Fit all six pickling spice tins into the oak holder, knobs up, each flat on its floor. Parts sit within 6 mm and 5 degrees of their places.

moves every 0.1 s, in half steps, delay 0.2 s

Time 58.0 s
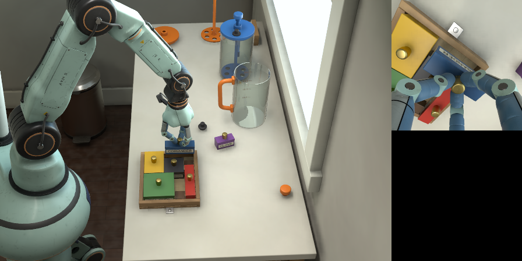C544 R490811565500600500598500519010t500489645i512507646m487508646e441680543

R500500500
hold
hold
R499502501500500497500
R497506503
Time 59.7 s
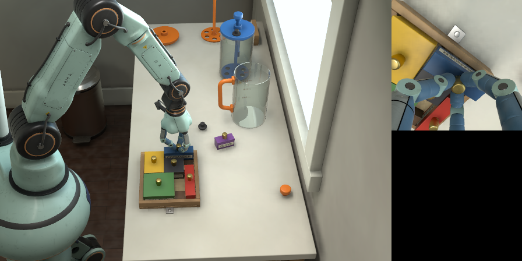C544 R489818565502600500598498520010t500489645i512507646m487508646e445683545

R500510500
R500510500
R500512500
R500512500
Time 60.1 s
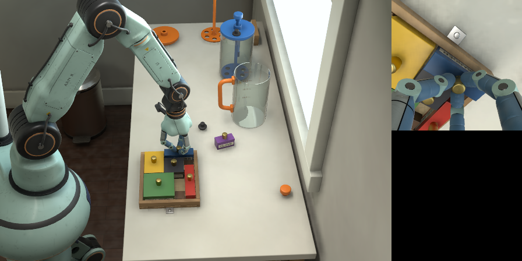C544 R490821566502600500598498520010t500489645i512508646m487508646e447684546

R500510500
hold
R500500500
hold
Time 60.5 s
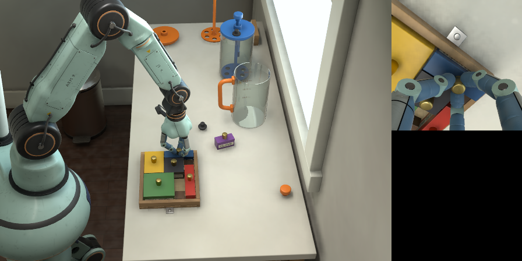C544 R490823566502600500598498520010t500489645i512508646m487508646e448686546

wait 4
R500498500t500523485i468484475m532484475
Rt500511494i484492491m516493491
R500498500t500499500i500500501m500500501
R500494500t500497500i502501500m498501500
R500480500t500496500i503502500m497502500
R504466502500498500500t500487500i511506499m490506499
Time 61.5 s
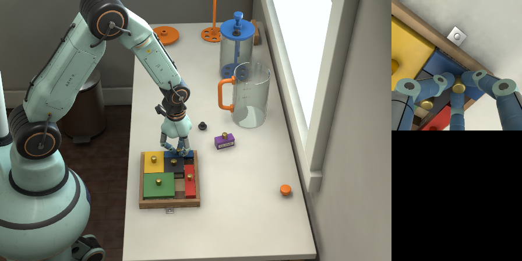C544 R490822566502600500598498520014t500487646i513508647m486509647e448685546

R519458509500492500500t500486500m490506499
R536458519499484501500t500490501i508504500m493503500
R554470530499474501500
R568484536499468501500i501500500
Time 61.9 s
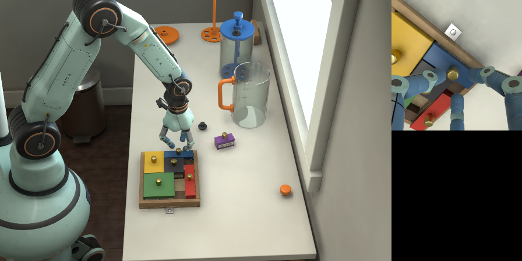C544 R492815567502600500597498524036t500474646i522513647m477514646e445683545

R572494538500468500500
R570498539500468500500
R570498539501468501500
R570500539501468501500
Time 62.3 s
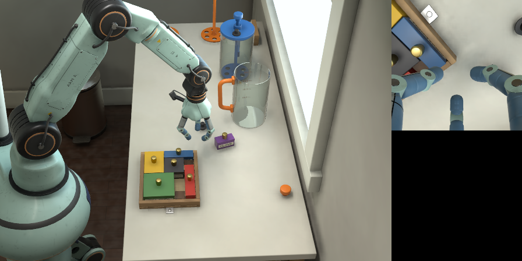C544 R506811574501600500589499545039t500472647i524514647m476514647e449687547

R565500533500470500500
R555500528500474500500
R543500523500478500500
R533502519501484499500
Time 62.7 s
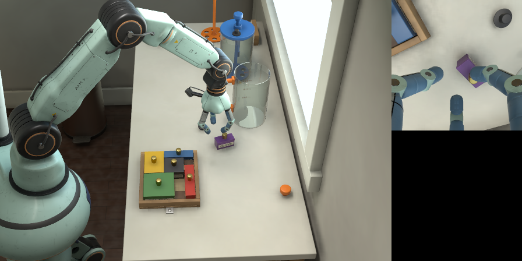C544 R521811582500600500576500565039t500472647i524514647m476514647e458695551

R522502512501490499500
R514500506500494500500
hold
hold
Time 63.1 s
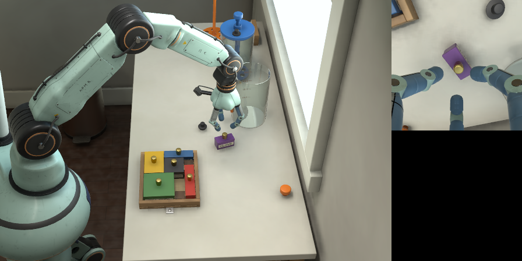C544 R527811586500600500569500572039t500472647i524514647m476514647e462701553

R500500500
hold
R500504500t500505500i496498500m504498500
R501522501
R501542501501502499500t500505500i496497500m504498500
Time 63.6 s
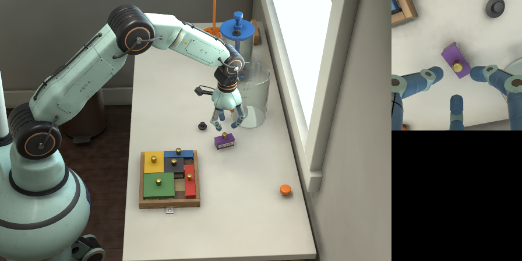C544 R527811586500600500568500573039t500473647i524514647m476514647e462702554

R501550501t500505500i495497500m504498500
R501546499t500505500m504497500
R500536500t500505500i495498500m504497500
R500524500t500505500i495497500m504497500
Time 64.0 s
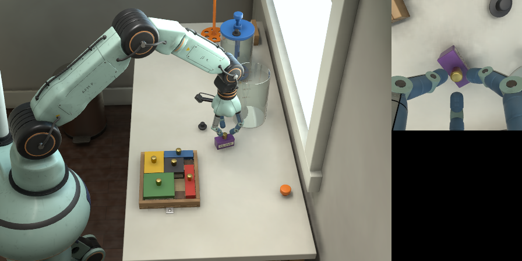C544 R528820586500600500569500572027t500480647i519511647m481511647e465705555

R500512500t500505500i495497500m505498500
Rt500505500i495497500m505498500
Rt500501500i499500500m505498500
Rt500506497i492496496m507496496
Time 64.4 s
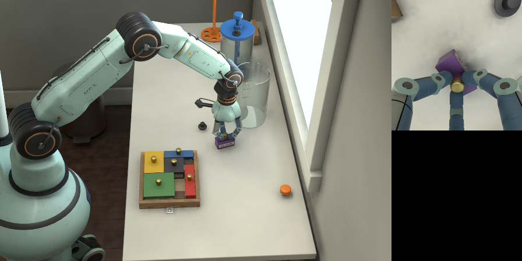C544 R528824586500600500569500572015t500485647i514508647m486508647e466708556

Rt500517491i479487486m520488487
Rt500522487i473484480m525485481
hold
Rt500520488
R500498500
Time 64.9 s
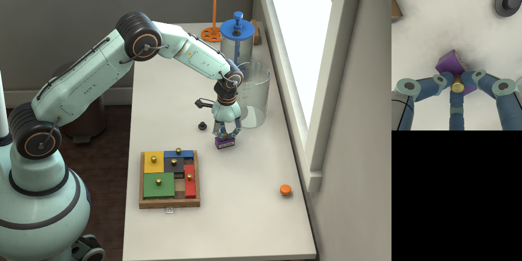C544 R528824586500600500569500572011t500487646i512507647m488507646e466708556

R500482500
R497464497500498500500
R489450485500490500500
R481444474500480500500
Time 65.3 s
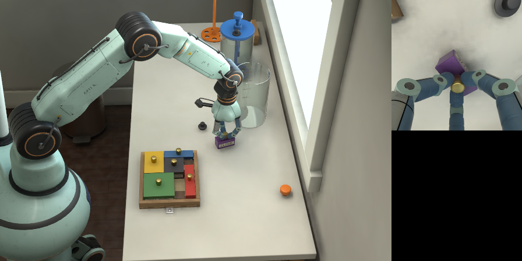C544 R528823586500600500569500572011t500488646i512507646m488507646e466707555

R472450463499472501500
R470462457499468501500
R468472456500466500500t500521488i473484480m526486481
R467478454500466500500t500523485i470482476m529484477
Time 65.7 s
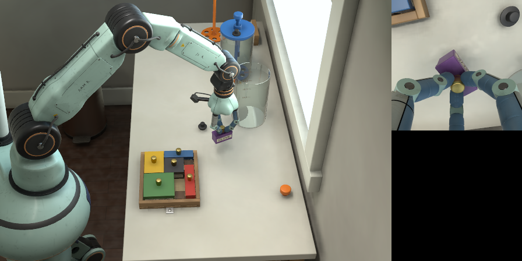C544 R524812581500600500559499581011t500488646i512507646m488507646e460698551

R465484456499466501500t500526483i467481472m531482474
R464488454499466501500t500523486i470482476m529484478
R467492454499466501500t500522486i471483477m527485479
R467494454500466500500t500520488i473484479m526486481
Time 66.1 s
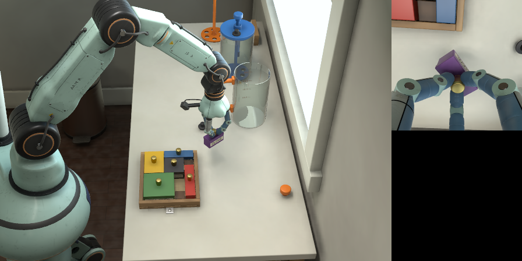C544 R517807571501600500536499593011t500488646i512507646m488507646e454690546

R467494457500466500500t500519489i474484481m525486483
R467496454499466501500t500520488i473484479m526486481
R467498454499466501500t500519489i474485481m524487483
R467498454499466501500
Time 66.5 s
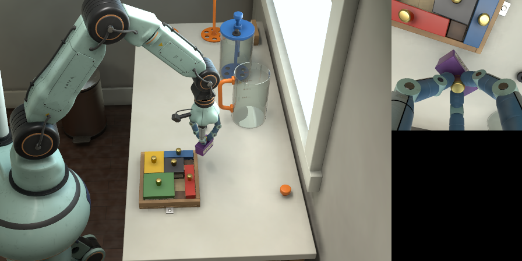C544 R510806561501600501511499599011t500488646i512507646m488507646e449684541

R465498456500466500500
R465498456500466500500
R465500456499466501500
R468500456499468501500t500520488i473483479m526486481
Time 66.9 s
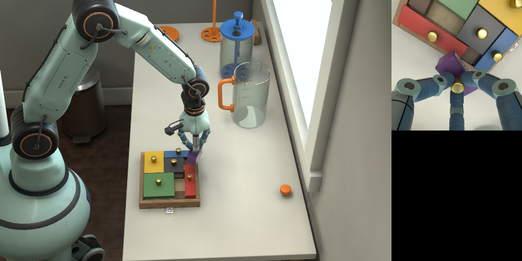C544 R502805551501600500486500599011t500488646i512507646m488507646e444680536

R471500459500470500500t500519489i474484481m524487483
R473500465500474500500
R477502472499478501500
R484508479499484501500
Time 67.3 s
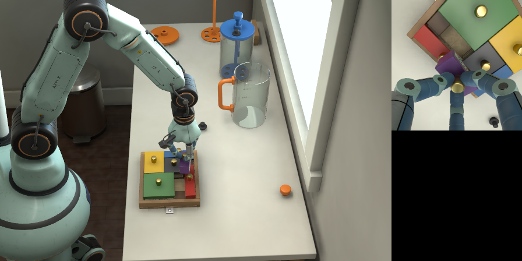C544 R495805542501600500462500593011t500488646i512507646m488507646e439677533

R492512488
R497514494500498500500
hold
hold
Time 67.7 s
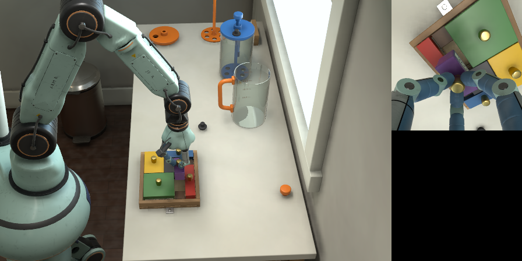C544 R492807537500600500451500587011t500488646i512507646m488507646e438676531

hold
R500502500
R500508500
R500510500499502501500
R501510501
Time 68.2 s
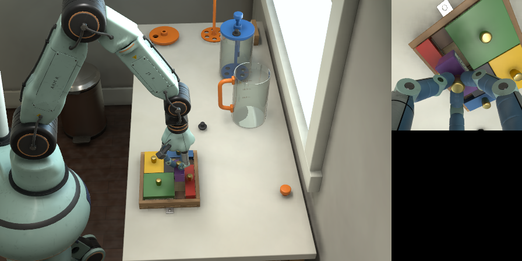C544 R492808537501600500451500587011t500488646i512507646m488507646e439677531

R501512501
R500512500500502500500
R500512500
R500510500
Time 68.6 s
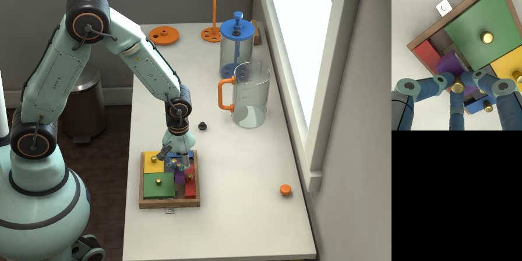C544 R492811537500600499452500588011t500488646i512507646m488507646e442678532

R500506500
R500506500
R500510500
R500512500
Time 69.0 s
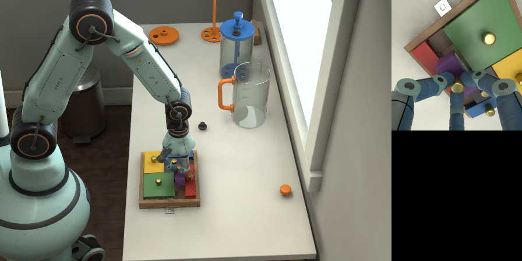C544 R492813537500600500453500588011t500488646i512507646m488507646e443679532

R500510500
R500510500
R500510500
R500512500
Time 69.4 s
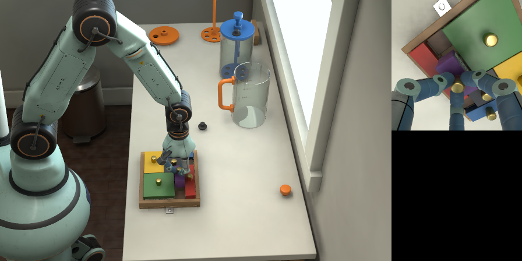C544 R492815537500600500453500588011t500488646i512507646m488507646e445680532

R500512500
R500510500
R500510500
R499512499
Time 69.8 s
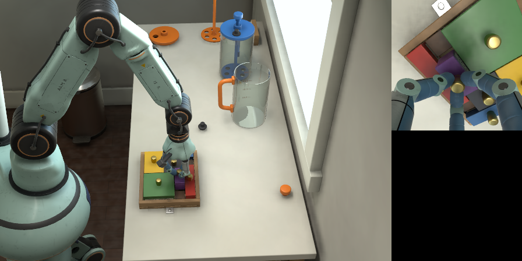C544 R492818537500600500453500588011t500488646i512507646m488507646e447681533

R500512500
R500510500
R500510500
R500512500
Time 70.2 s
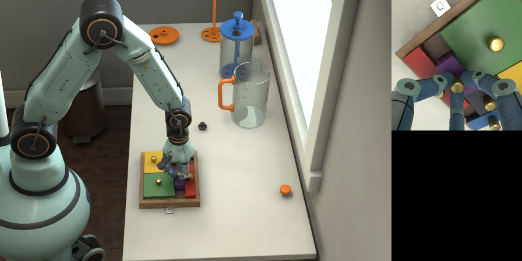C544 R492820537500600500453500588011t500488646i512507646m488507646e449682533

R500512500
hold
R500502500t501519489i473484480m525487482
Rt501521488i471484478m527486480
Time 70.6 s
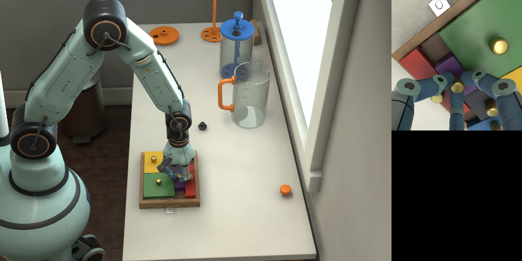C544 R492823537500600500453500588011t500488646i512507646m488507646e451684533

Rt501521488
Rt501520488
Rt500509495i486492492m513493493
Rt500499500i501500500m499500500
R500500500t500497500i502501500m498501500
R500498500t500496500i504502500m496502500
R500486500t500487500i511506500m489506500
R500466500t500475500i521512499m478513500
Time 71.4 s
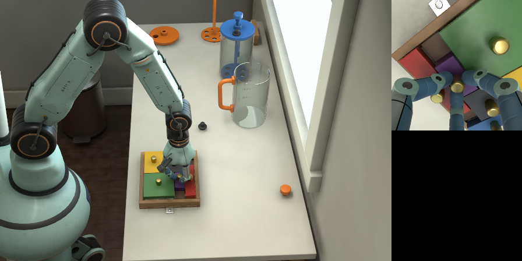C544 R492822537500600500453500588016t500485646i514508647m486508646e451684533

R500444500t500478500i519511500m481511500
R500426500m488507500
R494412500i505503500
R486402496
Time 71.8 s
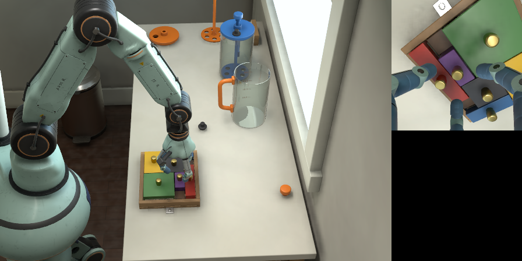C544 R492814537500600500453500588061t500461646i533519647m467519646e445680532

R471416494
R455438492
R449466492
R452486492
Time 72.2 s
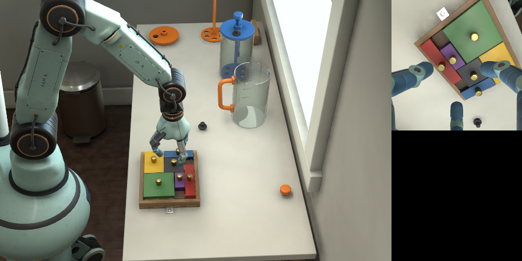C544 R487795536501600500453501588066t500459646i536520647m465520646e428671529

R464498493
R478502496
R487502498
hold
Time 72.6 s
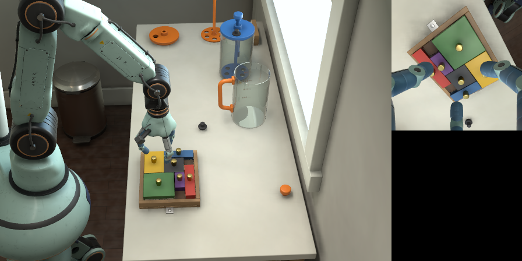C544 R478792535500600500453501588066t500459646i536520647m465520646e417668528

hold
hold
hold
hold
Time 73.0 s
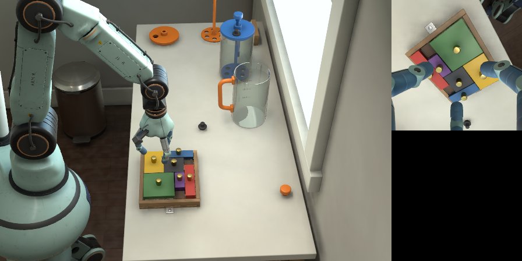C544 R477792535500600500453500588066t500459646i536520647m465520646e416668528

hold
hold
hold
hold
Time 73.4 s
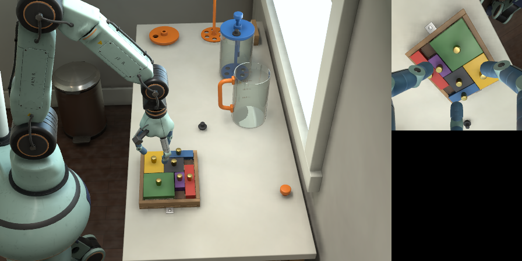C544 R477792535500600500453500588066t500459646i536520647m465520646e416668528

hold
hold
hold
hold
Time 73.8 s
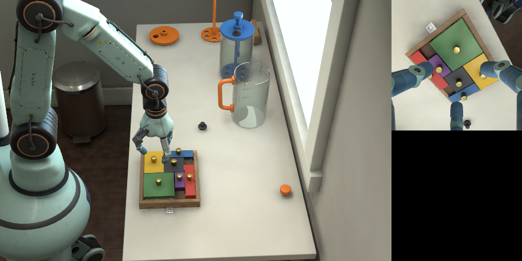C544 R477792535500600500453500588066t500459646i536520647m465520646e416668528

done
